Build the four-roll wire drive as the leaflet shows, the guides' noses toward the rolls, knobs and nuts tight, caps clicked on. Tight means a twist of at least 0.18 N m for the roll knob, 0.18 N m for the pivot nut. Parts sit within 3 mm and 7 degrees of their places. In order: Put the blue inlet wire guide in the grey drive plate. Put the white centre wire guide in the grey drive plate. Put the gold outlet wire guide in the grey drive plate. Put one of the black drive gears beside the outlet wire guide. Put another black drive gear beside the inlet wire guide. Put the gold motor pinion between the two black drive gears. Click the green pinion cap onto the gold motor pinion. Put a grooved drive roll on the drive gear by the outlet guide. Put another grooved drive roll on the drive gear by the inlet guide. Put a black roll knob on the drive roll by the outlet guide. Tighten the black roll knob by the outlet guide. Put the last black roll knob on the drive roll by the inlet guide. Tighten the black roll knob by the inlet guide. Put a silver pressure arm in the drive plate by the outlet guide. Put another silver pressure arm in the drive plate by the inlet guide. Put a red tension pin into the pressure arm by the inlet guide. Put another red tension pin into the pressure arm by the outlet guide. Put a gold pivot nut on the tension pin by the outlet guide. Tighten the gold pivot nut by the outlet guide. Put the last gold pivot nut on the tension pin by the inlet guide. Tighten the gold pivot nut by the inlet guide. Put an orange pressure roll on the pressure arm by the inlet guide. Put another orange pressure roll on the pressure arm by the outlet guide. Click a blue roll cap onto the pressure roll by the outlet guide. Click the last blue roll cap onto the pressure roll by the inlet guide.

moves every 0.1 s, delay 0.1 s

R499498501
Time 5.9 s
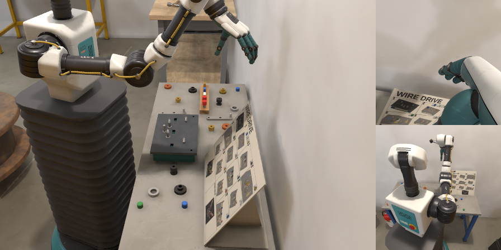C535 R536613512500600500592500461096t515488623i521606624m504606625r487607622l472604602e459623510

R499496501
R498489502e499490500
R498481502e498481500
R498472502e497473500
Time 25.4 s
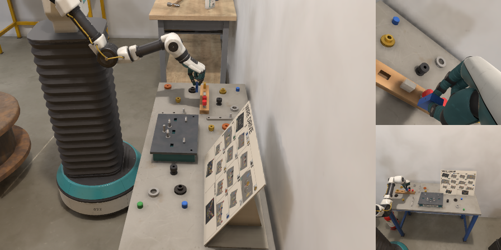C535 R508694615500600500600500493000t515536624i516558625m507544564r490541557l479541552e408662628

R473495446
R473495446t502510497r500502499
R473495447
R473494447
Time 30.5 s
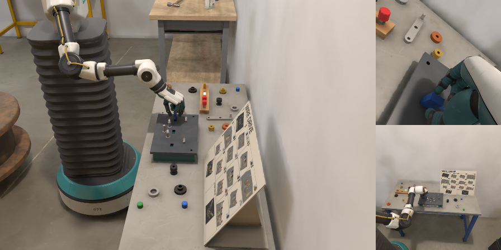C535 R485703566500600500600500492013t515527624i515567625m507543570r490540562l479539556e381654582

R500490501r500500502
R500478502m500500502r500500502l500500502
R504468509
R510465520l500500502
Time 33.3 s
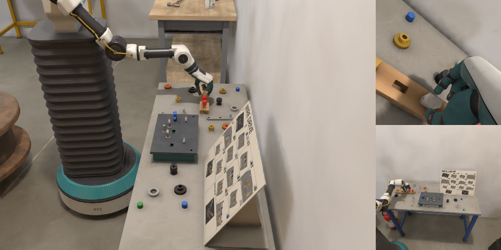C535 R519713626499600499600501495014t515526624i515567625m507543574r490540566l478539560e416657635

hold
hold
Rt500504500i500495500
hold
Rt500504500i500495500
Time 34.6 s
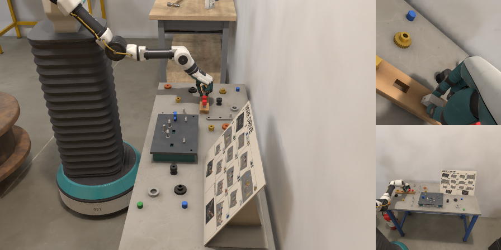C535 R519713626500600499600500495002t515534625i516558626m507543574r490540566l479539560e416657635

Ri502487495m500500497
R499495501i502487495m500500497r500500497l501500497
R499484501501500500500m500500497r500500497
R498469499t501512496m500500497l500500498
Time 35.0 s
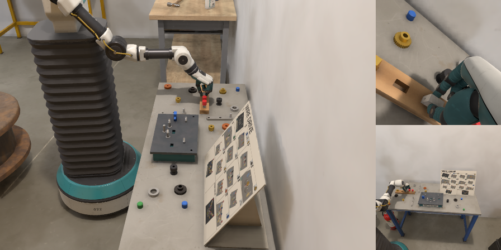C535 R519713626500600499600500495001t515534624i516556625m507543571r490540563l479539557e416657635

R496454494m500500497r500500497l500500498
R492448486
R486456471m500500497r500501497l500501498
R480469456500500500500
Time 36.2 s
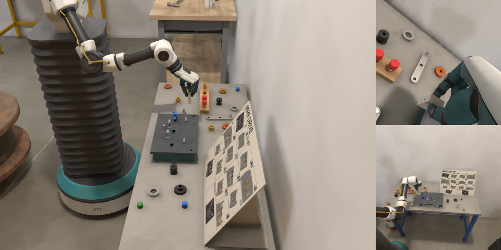C535 R500689581500600500600500495001t515534624i516556625m507545563r490542556l478542551e398657594

R475495444
R475497444
R477502449
R480507456
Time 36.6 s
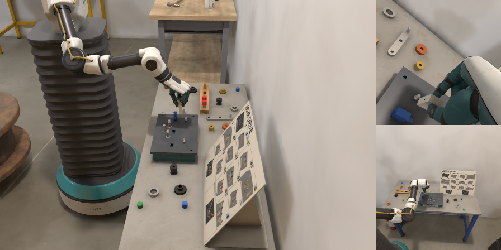C535 R489688558500600500600500495001t515534624i516556625m507545563r490542556l478542551e387646575

R486514470
R492517484
R496512495
hold
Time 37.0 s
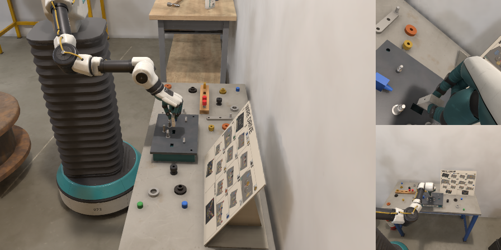C535 R484694544500600501600500495001t515534624i516556625m507545563r490542556l478542551e383640569

hold
hold
R500500501500501500500
R500502502500501501500
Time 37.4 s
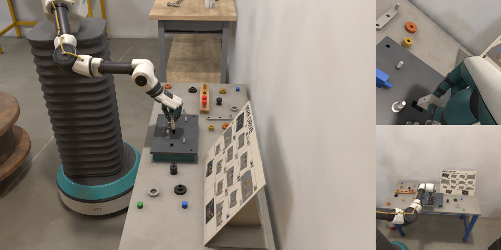C535 R483695544500600500600500495001t515534624i516556625m507545563r490542556l478542551e383641569

R500504502500502502500
R500505502
R501504502499501501500
R501504502499501501500
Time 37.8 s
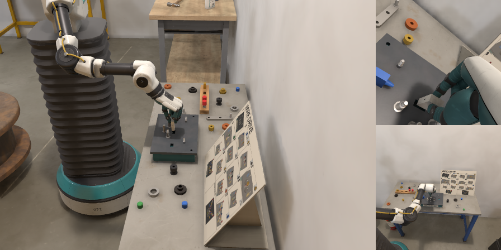C535 R483697544498600501600502493001t515534624i516556625m507545563r490542556l478542551e384642571

R500504502500502502500
R499504501
R499504501
R499505502
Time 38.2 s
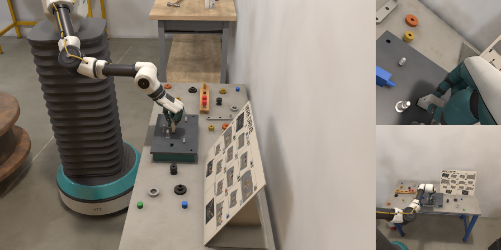C535 R484700544496600500600504491001t515534624i516556625m507545563r490542556l478542551e386644573

R499505502
R500504501
R500504501
R499504501t502512496r500501500
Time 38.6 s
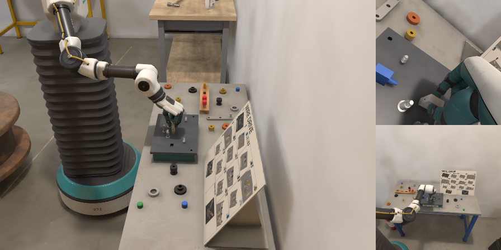C535 R484702544496600500600504491001t515534624i516556625m507545563r490542556l478542551e387645574

hold
hold
Rt502509497i502491497
Rt501503499i501497499
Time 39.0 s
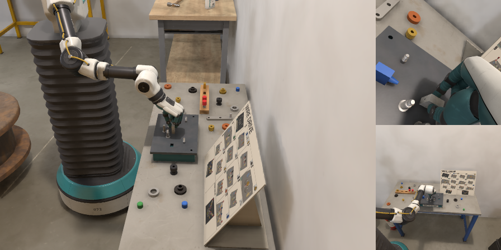C535 R484703544496600500600504491001t515534624i516556625m507545563r490543556l478542551e387646575

Rt500499500i500501500
Rt500497500i499503500
Rt500495500i499505500
Rt500491500i499510499m500500502r500498503l500498504
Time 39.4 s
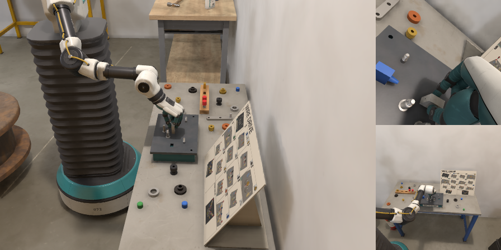C535 R484704544496600500600504491005t515532624i516559626m507545563r490543556l478542551e387646575

Rt500495501i499508500m500499507r500496504l500499503
Rm500499505r500499505l501498505
Ri500501500r500500503l501500503
R500497501m499499504r500500502l500500503
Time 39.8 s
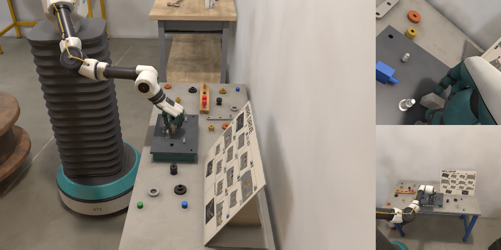C535 R484704544496600500600504491015t515526624i515568625m507544568r490540560l478540555e387646575

R500495501r500500502l500500502
R499485501499500498500r500500502
R499474503499500496500m500500502r500500502l500500501
R503466513m500501502r500500502l500500501
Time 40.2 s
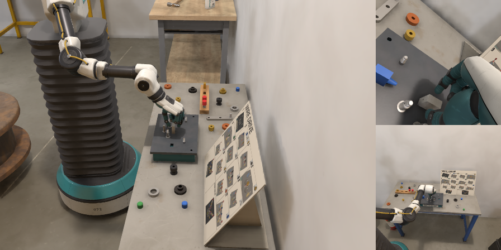C535 R484700544498600500600502491014t515526625i515568625m506542572r490541563l478540558e386645574

R507465527r500500502
R513478542500499500500r500500502
R516492552l501499501
R519501558
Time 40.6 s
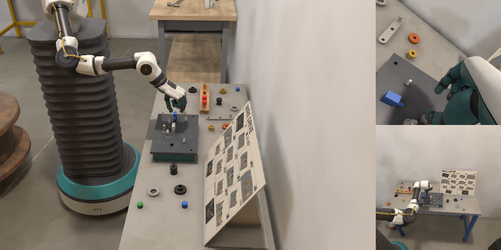C535 R486690553500600499600500492014t515526625i515568625m506543574r490540566l478540559e384644572

R519502558
R519502558500499500500
R518502557
R518502557
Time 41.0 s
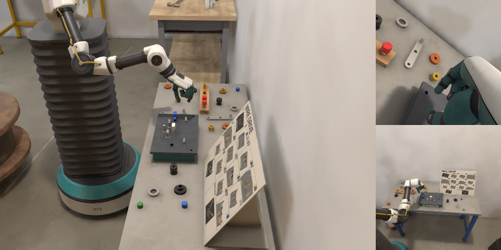C535 R495691578500600499600500493015t515526625i515568625m506543574r490540566l479539560e392656589

R518502557
R518502558500499500500
R517502558
R518502558
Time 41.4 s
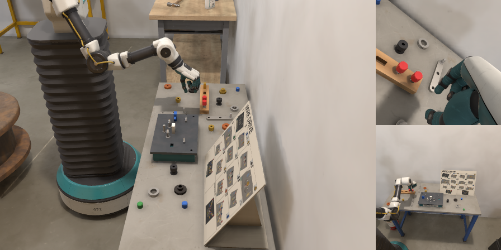C535 R503693601500600500600500493015t515526625i515568625m506543574r490540566l479539560e401662610

R518502557
R518502557500499499500
R517502557
R517502557
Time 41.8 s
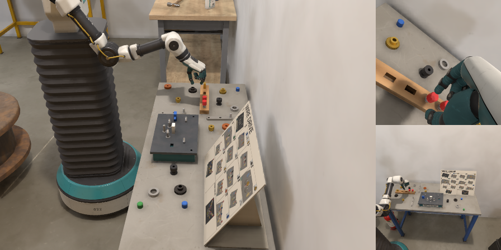C535 R510694624500600500600500494015t515526625i515568625m506543574r490540566l479539560e408662631

R517502557
R516502553500499500500
R514503547
R510507534
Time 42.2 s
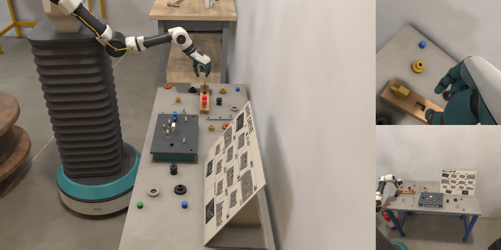C535 R517696643500600500600500495015t515526625i515568625m506543574r490540566l479539560e414657647

R505512522
R502509510
hold
hold
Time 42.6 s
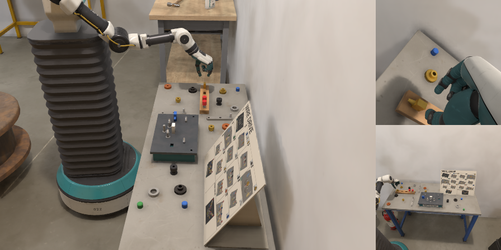C535 R520700653500600500600500495015t515526625i515568625m506543574r490540566l479539560e416654653

hold
R499506500
R500515500500500499500
R500522499
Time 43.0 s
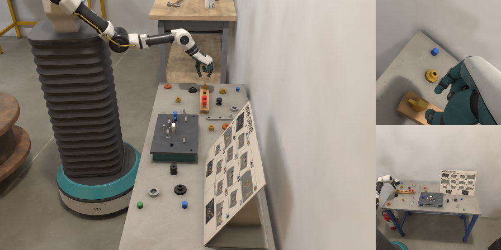C535 R520701653500600500600500495015t515526625i515568625m506543574r490540566l479539560e416654653

R500524500
R499522500
R499517501
R499509501
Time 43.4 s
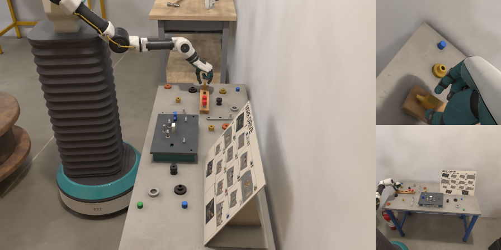C535 R521712653500600500600500495015t515526625i515568625m506543574r490540566l479539560e417653652

hold
hold
hold
Rt500506499i500496500
hold
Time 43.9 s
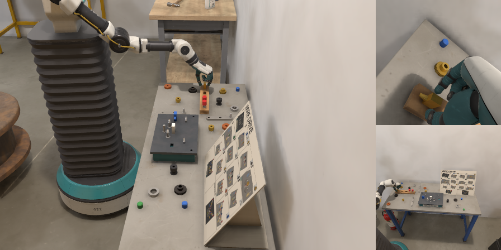C535 R521713653501600500600499495014t515526625i515568625m506543574r490540566l479539560e417653651

Rt500505500i500496500
Rt500503500i500496500
Rt500503500i500496500
Rt500504500i500496500
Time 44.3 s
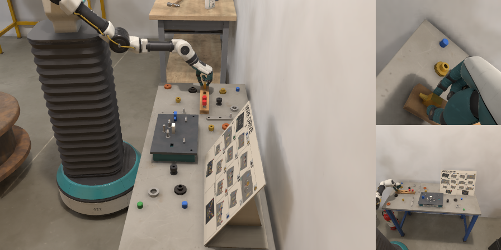C535 R521713653501600500600499495005t515533624i515563625m506543574r490540566l479539560e417653651

Ri500496500
Rt500504500i500495500
Rt500501500i500499500
Rt501505498i501495498m500500499r500500499l500500499
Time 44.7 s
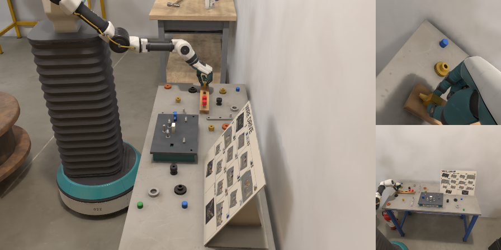C535 R521713653501600500600499495001t515535625i516560626m506543574r490540566l479539560e417653651

Rt501510496i502490496m500500497r500500497l500500497
Rt501512496i502488496l501500497
R499491500m500500497r500500497
R499478500t501512496m500500497r500500497l501501497
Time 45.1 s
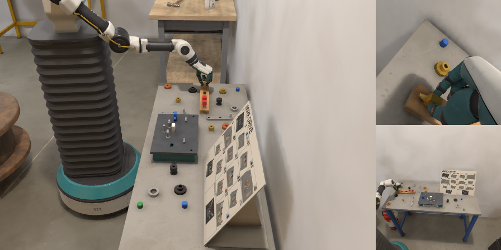C535 R521713653501600500600499495000t515536624i516558625m506544572r490540564l479539557e417653651

R492469491500500501500m500500497
R480468475m500500497r500500497l500500498
R470474460m500500497r500500497l500500498
R465478453500501500500
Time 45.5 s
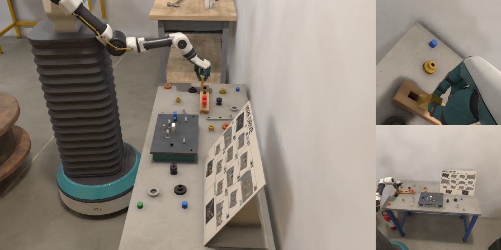C535 R518704649500600500600500495000t515536624i516558625m506544568r491540560l479540554e414657650

R464481451m500500497r499501498l500501498
R464482451
R464483451
R464483451m500501498r500501499l500501499
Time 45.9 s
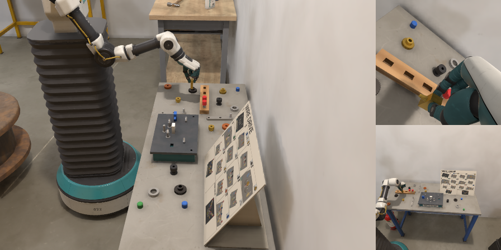C535 R502696627501600500600499494000t515537624i516558625m506544564r490541558l479541552e402665638

R463483451
R463482451
R464482451i502488496r500501499
R464482451
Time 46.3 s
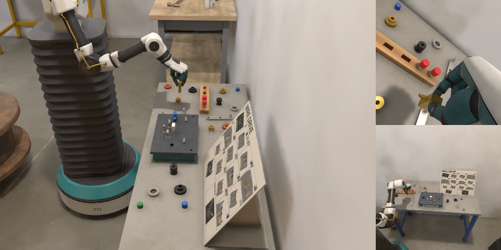C535 R489690610500600500600500494000t515537624i516558625m506545563r490542557l478541551e390669616

R466484454
R470485460
R474489467501501500500
R481498476
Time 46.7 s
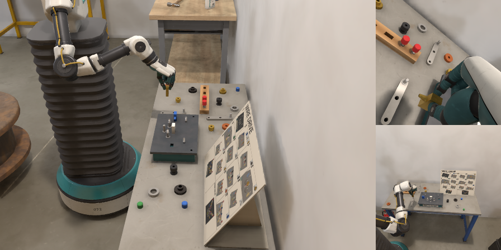C535 R476685591500600500600500494000t515537624i516558625m506545563r490542556l478541551e374657584

R487505485
R495505493
R499501498
hold
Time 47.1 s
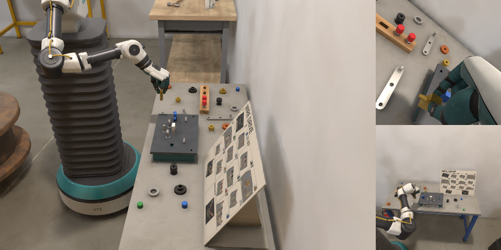C535 R470685583500600501600500493000t515537624i516558625m506545563r490542556l478541551e366644569

hold
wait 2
R501499501
hold
R501499501
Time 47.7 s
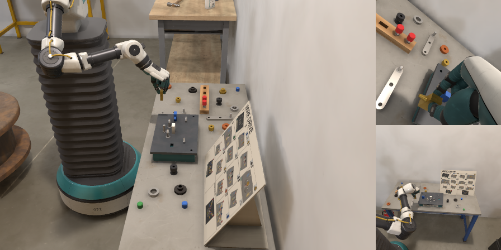C535 R470685583500600501600500493000t515537624i516558625m506545563r490542556l478541551e366644569

hold
hold
hold
Rt503511497r500501499 B500497500
B501491500
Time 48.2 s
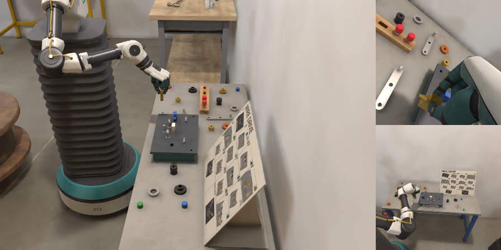C535 R470686583500600501600500493000t515536624i516558625m506545563r490542556l478541551e367644570

B502484500
B502476500
B503469500
B504463501
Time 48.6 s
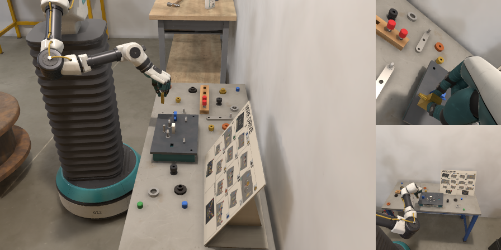C535 R472686575500600501600500493000t516536624i516558625m506545563r490543556l478541551e368644563

B504458501
Rt501512496 B504455500
B505453500
B505452501
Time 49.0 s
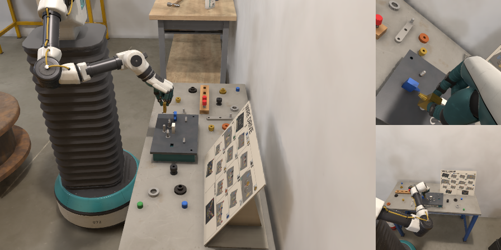C535 R475686556500600501600500493000t516536624i516558625m506545563r490543556l478541551e371644545

B504452501
B504453500
B504456500
B504460500
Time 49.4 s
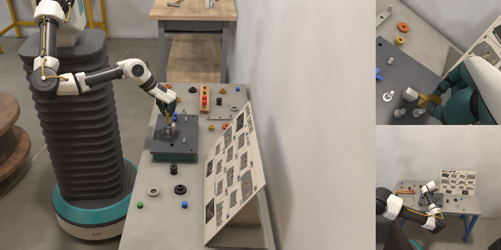C535 R478686539500600501600500494000t516536624i516558625m506545563r490543556l478541551e375644525

B504465500
B503472500
B502479501
B501486501
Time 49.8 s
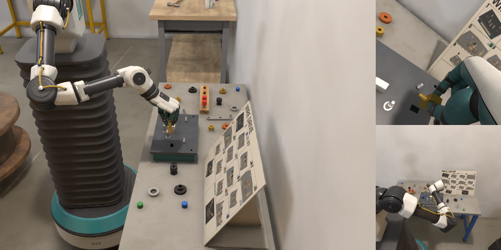C535 R481686522500600501600500494000t516536624i516558625m506545563r490543556l478541551e377645510

hold
hold
hold
hold
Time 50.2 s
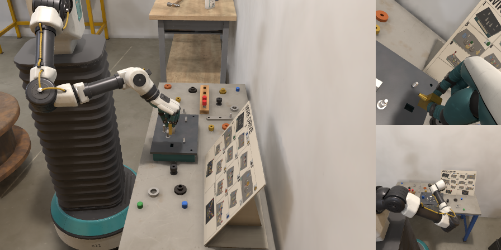C535 R482686520500600501600500494000t516536624i516558625m506545563r490543556l478541551e378645507

hold
hold
hold
hold
